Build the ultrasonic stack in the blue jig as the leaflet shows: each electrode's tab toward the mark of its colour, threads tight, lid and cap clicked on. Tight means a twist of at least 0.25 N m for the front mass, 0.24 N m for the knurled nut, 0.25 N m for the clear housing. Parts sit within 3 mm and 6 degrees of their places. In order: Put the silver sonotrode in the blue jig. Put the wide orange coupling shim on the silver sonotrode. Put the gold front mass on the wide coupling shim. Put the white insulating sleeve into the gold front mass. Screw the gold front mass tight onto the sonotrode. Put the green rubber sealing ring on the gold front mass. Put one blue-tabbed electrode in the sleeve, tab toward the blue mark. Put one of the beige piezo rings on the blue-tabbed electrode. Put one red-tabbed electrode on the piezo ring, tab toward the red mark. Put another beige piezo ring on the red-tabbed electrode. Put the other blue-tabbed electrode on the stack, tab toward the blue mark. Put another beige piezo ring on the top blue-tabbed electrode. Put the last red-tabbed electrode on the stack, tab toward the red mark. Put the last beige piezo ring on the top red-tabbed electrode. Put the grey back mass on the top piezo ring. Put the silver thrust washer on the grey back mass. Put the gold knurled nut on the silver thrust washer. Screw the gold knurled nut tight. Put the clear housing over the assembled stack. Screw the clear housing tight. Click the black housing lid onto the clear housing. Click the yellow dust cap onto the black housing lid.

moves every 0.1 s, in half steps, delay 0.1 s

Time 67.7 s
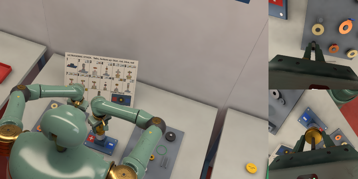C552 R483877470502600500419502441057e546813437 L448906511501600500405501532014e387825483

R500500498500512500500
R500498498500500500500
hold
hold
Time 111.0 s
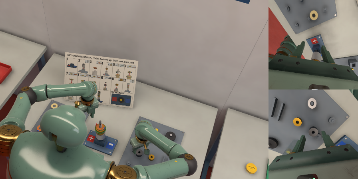C552 R537901454501600500411501454056e578824399 L461881488494598481587515548056e394829482

L441572549481556492500
L448564544484550490500
L460550534486540491500
L473534523491528494500
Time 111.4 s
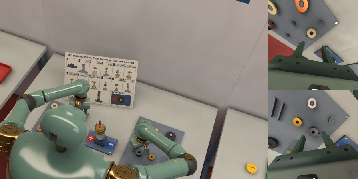C552 R537901454501600500411501454056e578824399 L448896498490595470599513508056e392838478

L485518513497516497500
hold
hold
hold
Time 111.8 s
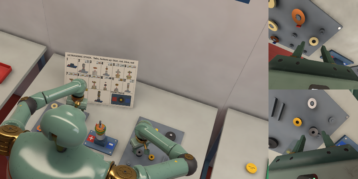C552 R537901454501600500411501454056e578824399 L444901502488594467599510494056e393840477

hold
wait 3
L498508498
L499520494
L499532487
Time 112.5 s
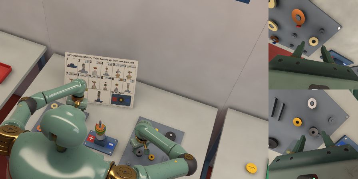C552 R537901454501600500411501454056e578824399 L444901502488594467599510494056e393841476

L497538485
L494532489
L496522491
hold
